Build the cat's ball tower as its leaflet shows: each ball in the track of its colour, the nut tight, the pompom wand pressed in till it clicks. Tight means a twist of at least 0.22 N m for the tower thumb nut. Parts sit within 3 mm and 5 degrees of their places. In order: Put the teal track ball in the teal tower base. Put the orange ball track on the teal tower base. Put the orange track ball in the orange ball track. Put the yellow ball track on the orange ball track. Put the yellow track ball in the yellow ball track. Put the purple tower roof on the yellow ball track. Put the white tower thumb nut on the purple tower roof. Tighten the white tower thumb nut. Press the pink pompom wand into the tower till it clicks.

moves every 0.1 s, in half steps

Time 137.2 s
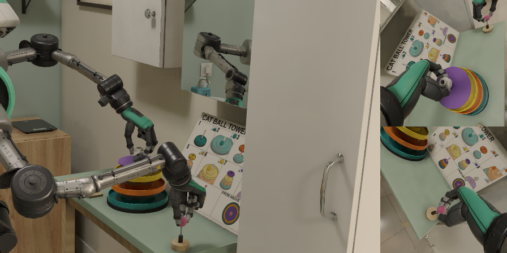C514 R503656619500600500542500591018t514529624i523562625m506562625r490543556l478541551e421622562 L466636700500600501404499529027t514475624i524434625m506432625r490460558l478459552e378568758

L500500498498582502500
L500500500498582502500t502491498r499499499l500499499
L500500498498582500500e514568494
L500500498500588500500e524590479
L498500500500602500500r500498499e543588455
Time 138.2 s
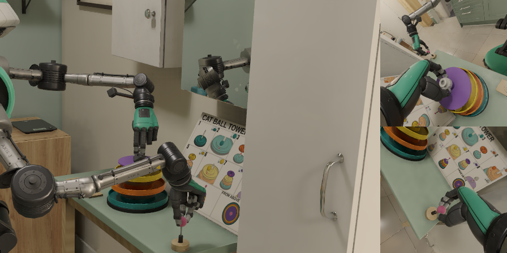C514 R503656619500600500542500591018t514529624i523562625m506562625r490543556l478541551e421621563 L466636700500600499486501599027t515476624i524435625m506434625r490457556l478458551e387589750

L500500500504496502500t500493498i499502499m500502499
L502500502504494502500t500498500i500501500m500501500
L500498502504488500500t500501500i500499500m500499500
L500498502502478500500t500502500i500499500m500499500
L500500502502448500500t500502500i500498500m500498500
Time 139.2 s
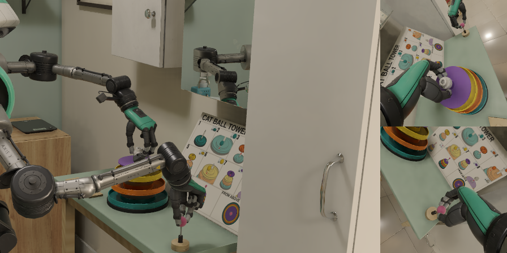C514 R503656619500600500542500591018t514529624i523562625m506562625r490543556l478541551e421622563 L466636700499600501412499547038t516480624i524428625m506428625r490458558l478459552e377582760

L500498498498402498500m500499500r500502507l501502505
L500500500500398500500t499499500r500500504l500501503
L502498500500396500500r500500504
L502498500500396500500r500500502l500500502
L500498500502420498500r500500502e543498459
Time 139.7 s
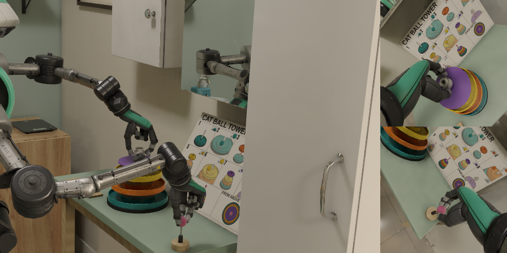C514 R503656619500600500542500591018t514529624i523562625m506562625r490543556l478541551e421622563 L466636700499600498407499462038t515480624i524427625m506427625r490459564l478460557e382583755

L500500500502458500500
Lr500501501l500500502
Lr500501501
hold
Ll501501501
hold
L498500500
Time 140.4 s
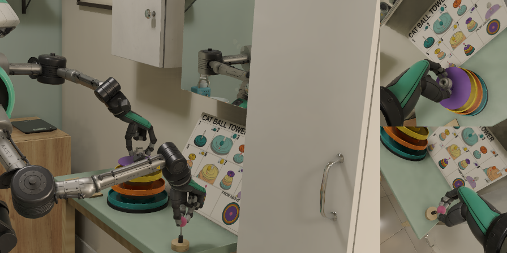C514 R503656619500600500542500591018t514529624i523562625m506562625r490543556l478541551e421622563 L466636700499600499412499453038t515480624i524427625m506427625r490460566l479461560e385583752

hold
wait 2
L500500500502500498500t500496500i499504500m500503500
Lt500491500i499509500m500508500
L500500498t500488500i500511500m500511500
L500500498502502500500t500496499i500501500m500500499l500500499
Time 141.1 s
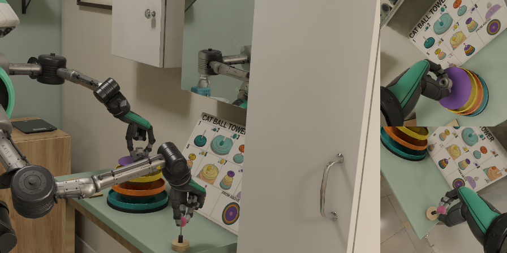C514 R503656619500600500542500591018t514529624i523562625m506562625r490543556l478541551e421622563 L466636700500600500412500453027t515476625i524434626m506433626r490460566l479461560e385583752

L500500500502506500500t502483494i499505497m500503497r500499498l500499498
L500500500500514500500t503471489i498511495m500509495r500500497l501500497
L500500500500528500500t504469488i498514495m499512495r500500497l501500497
L502498500500540500500t503468487i498515495m499514495r500500497l501500497
L502498500500546500500r500500497
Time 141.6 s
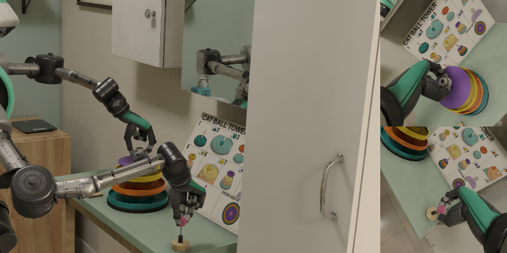C514 R503656619500600500542500591018t514529624i523562625m506562625r490543556l478541551e421622563 L466637700500600501404500473025t515473624i524433625m505433624r490460562l479461556e383583754

L502498502500548500500r500500497l500500498
L502498502498548500500i498515495r500500497l500500498e474494523
L502498500498546498500
L502498500500530498500r500499497l500499498
hold
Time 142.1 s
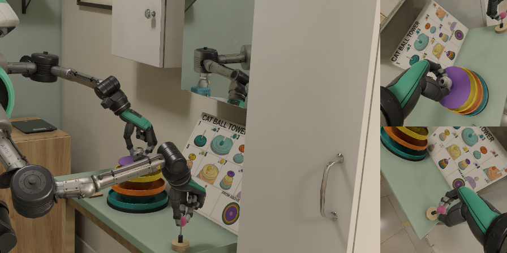C514 R503656619500600500542500591018t514529624i523562625m506562625r490543556l478541551e421622563 L466637700500600501400500507024t515473624i524433625m505433624r490460558l479460553e378583759

hold
Lr499499499l500499499
L502498500498504500500
L502498500498522500500
L502498500498540502500r500498499l500499499
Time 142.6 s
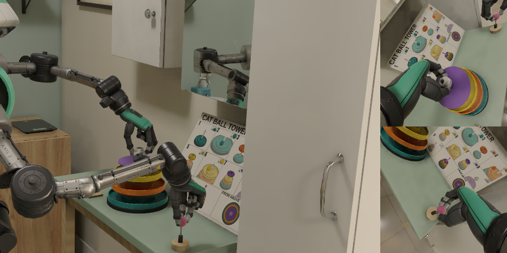C514 R503656619500600500542500591018t514529624i523562625m506562625r490543556l478541551e421622563 L466637700500600500401500516024t515473624i524433625m505433624r490458556l478459552e377583760

L500498500498552502500
L500500500498554500500
L500500500500554500500t502472490i498514496m501511496
L500498500500550500500t500478492i498511497m501508497
L500498498500532500500t500476491i498512496m501509496
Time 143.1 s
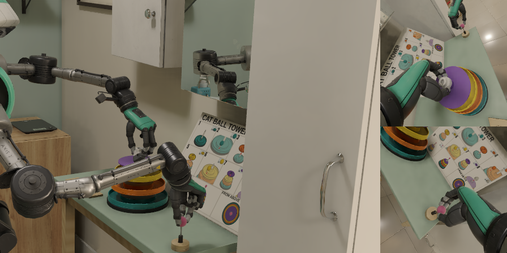C514 R503656619500600500542500591018t514529624i523562625m506562625r490543556l478541551e421622563 L466637700500600500418500557025t515473624i524433625m506432624r490457556l478458551e376585760

Lt500479493i498511497m500508497
Lt500477493m500509497
Lt501474490i498513496m500511496
L500500500500506500500t502469487i498516495m500513495
L498500500500526500500e506500496
L498500500500550500500t502466486i498519494m500516494
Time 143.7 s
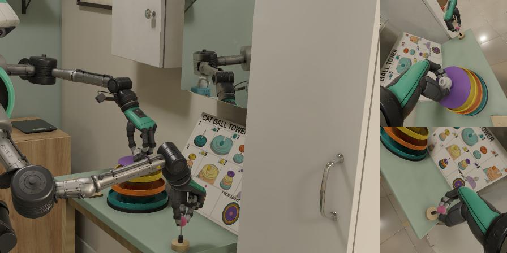C514 R503656619500600500542500591018t514529624i523562625m506562625r490543556l478541551e421622563 L466637700500600500423500564025t515472623i523433625m505432624r490457556l478458551e376585760

L500500500500562500500t501467487
L500500498500560500500
L498500498500540500500
hold
hold
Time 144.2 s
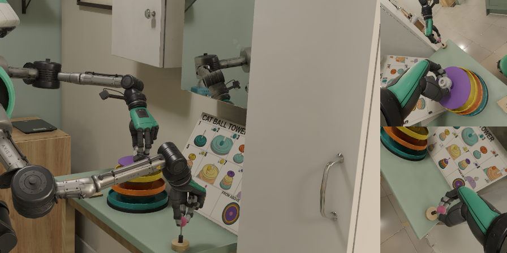C514 R503656619500600500542500591018t514529624i523562625m506562625r490543556l478541551e421622563 L466637700500600499453501588025t516473624i523434625m506433624r490457556l478458551e380588756

hold
L498500500502520500500
L500500500504540500500
L500500500502550502500
L500500500502548502500
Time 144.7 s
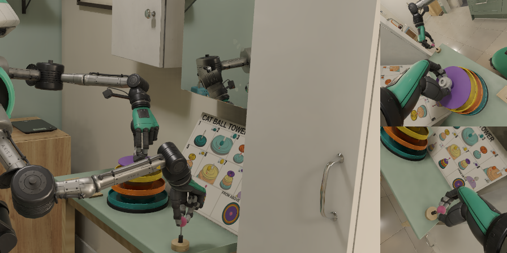C514 R503656619500600500542500591018t514529624i523562625m506562625r490543556l478541551e421622562 L466637700500600501472499596024t517473624i523433625m506433624r490457556l478458551e384589752

L498500500500532500500
Lt497466486m500514495
hold
hold
R498486500 L498500500502492500500t497482495i499509498m500507498
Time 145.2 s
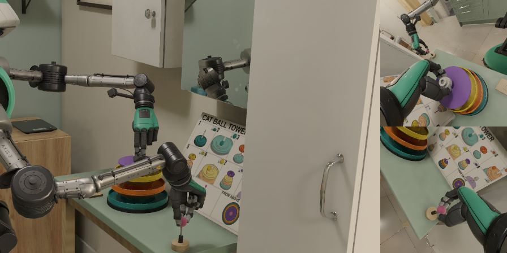C514 R503656619500600500542500591018t514529624i523562625m506562625r490543556l478541551e421622563 L466637700500600500486500599024t519473624i523433625m505434624r490457556l478458551e387590749

R498472502 L498500500502482500500t501500500i500501500m500501500e488492514
R494450510 L498500500500480500500t500501500i500499500m500499500
R489436524 L498500502500484500500t500501500i500498500m500498500
R477432549500502500500 L498500502500488500500t500501500i500498500m500498500
R468434571 L500498502500492500500t501502500i500497500m500498500
